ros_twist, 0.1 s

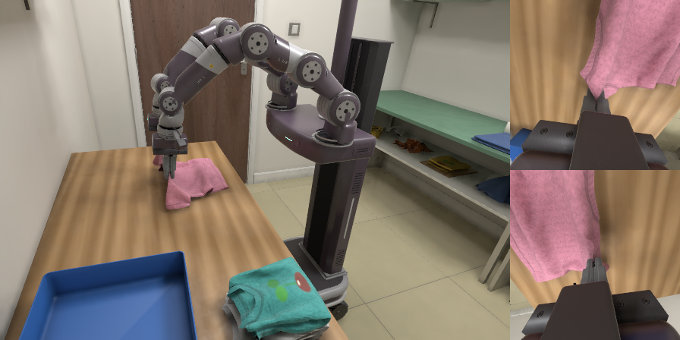R 561 -99 882, 8 1 -100, 100 0 8, 3. L 565 94 882, 9 -1 -100, -100 1 -9, 6. Base. Camera 648 942 1326, -35 -82 -45, -93 37 5

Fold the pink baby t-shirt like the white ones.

right_twist: {linear: {x: -0.011, y: 0.003, z: 0.007}, angular: {x: 0.00, y: 0.00, z: 0.00}}
right_gripper: {position: 0.003}
left_twist: {linear: {x: -0.012, y: 0.003, z: 0.006}, angular: {x: 0.00, y: -0.02, z: 0.00}}
left_gripper: {position: 0.005}
cmd_vel: {linear: {x: 0.098, y: -0.011}, angular: {z: 0.00}}
